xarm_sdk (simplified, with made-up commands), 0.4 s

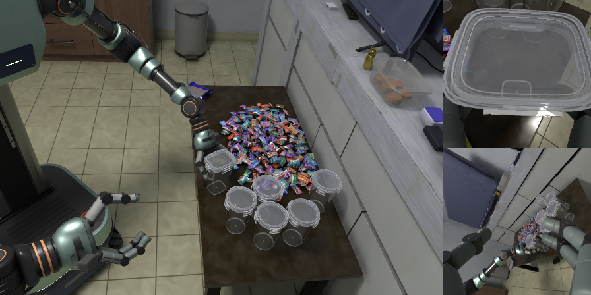R 613 3 816, 26 96 -12, 46 -23 -86, 66, tips 0 -42 142, 12 41 143, -12 41 143. L 474 457 484, 68 -18 -71, -26 -97 0, 78, tips 0 50 145, 12 -46 147, -12 -45 147. Camera 935 -230 1383, -40 60 -69, 78 62 9
right.set_servo_cartesian([613.0, 2.8, 816.4, -98.2, -30.0, -10.9])
right.set_gripper_position(444)
right.move_thumb(0.0, -42.4, 141.8)
right.move_index(11.5, 40.6, 142.6)
right.move_middle(-11.5, 40.6, 142.6)
left.set_servo_cartesian([474.0, 457.2, 484.4, 179.8, -45.0, -14.8])
left.set_gripper_position(525)
left.move_thumb(0.0, 49.7, 145.3)
left.move_index(11.5, -45.8, 146.6)
left.move_middle(-11.5, -44.7, 146.5)

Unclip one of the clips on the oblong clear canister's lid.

right.set_servo_cartesian([612.9, 2.8, 816.6, -98.2, -30.0, -10.9])
right.set_gripper_position(448)
right.move_thumb(0.0, -41.6, 142.1)
right.move_index(11.5, 40.6, 142.3)
right.move_middle(-11.5, 40.6, 142.3)
left.set_servo_cartesian([474.3, 456.7, 484.3, 179.8, -45.1, -14.9])
left.set_gripper_position(575)
left.move_thumb(0.0, 50.0, 145.3)
left.move_index(11.5, -49.1, 146.6)
left.move_middle(-11.5, -49.4, 146.5)
